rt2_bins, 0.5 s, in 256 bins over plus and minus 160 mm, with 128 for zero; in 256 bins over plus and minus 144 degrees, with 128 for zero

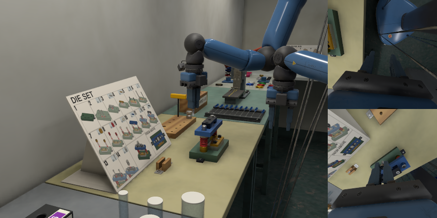R 473 -21 169, 0 0 -100, -69 -72 0, 12. L 183 87 132, 0 0 -100, -96 29 0, 44. Base. Camera 440 1158 450, 12 -96 -25, -99 -12 0

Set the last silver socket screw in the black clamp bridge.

0 91 177 136 128 128 177 255 128 128 128 128 128 128 136 128 128 128
